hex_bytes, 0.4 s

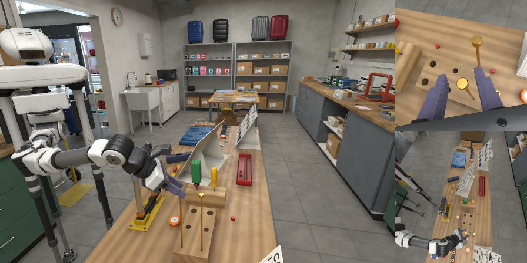R -65 389 532, 66 72 20, 29 0 -96, 36. Base. Camera 685, -1 35 94, 100 3 0

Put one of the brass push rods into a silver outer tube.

7B47FC85E800800800FFF800800800
